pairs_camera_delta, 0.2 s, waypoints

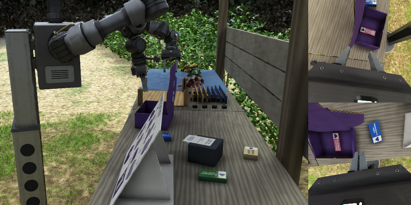R -40 -65 1515, 20 93 31, 1 31 -95, 2. L 93 -188 1850, -5 95 -32, -99 -2 11, 55. Base. Camera 562, 1 -96 -27

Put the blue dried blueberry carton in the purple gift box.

R: position x=+4 y=+11 z=-5 rotation rx=-0.4 ry=-0.4 rz=-0.3 grip=+18 | L: position x=+0 y=+0 z=+0 | base forward=+0 left=+0 turn_left=+0.0
